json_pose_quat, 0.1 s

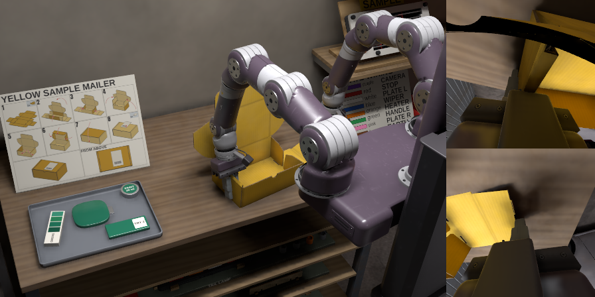R 447 -225 895, 0 -1 -100, 0 -100 1, 0. L 421 180 873, -28 0 -96, -1 -100 0, 13. Base. Camera -667 990 2050, 65 -46 -60, -56 -83 3
{"right": {"position": [0.447, -0.225, 0.895], "rotation": [0.004, 1.000, -0.001, -0.002], "gripper": 0.000}, "left": {"position": [0.421, 0.180, 0.873], "rotation": [0.002, -0.990, 0.004, 0.140], "gripper": 0.013}, "base": [0.000, 0.000, 0.000]}

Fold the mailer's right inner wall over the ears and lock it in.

{"right": {"position": [0.447, -0.223, 0.893], "rotation": [-0.001, 1.000, -0.001, -0.004]}, "left": {"position": [0.418, 0.178, 0.869], "rotation": [0.003, -0.988, 0.006, 0.156], "gripper": 0.011}}
